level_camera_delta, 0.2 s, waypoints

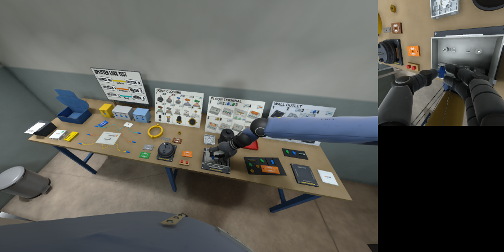R 164 748 411, -44 89 10, 87 45 -21, 14, tips 0 -18 176, 15 19 179, -15 17 178. Base. Camera 845, 0 74 67, 100 0 0

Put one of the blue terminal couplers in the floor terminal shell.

R482511503500495502486t500502499i500497498m500498500 B500500500
